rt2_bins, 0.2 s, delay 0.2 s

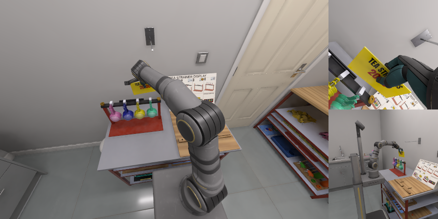R 579 187 1172, 18 -6 -98, 98 2 18, 0, tips 13 32 104, 21 42 105, 5 44 105. Base. Head -8 47. Camera 19 148 1553, 67 -9 -73, -14 -99 0

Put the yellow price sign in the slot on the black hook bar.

0 130 146 112 124 115 128 255 128 128 128 128 128 128 128 128 128 128 128 128 128 128
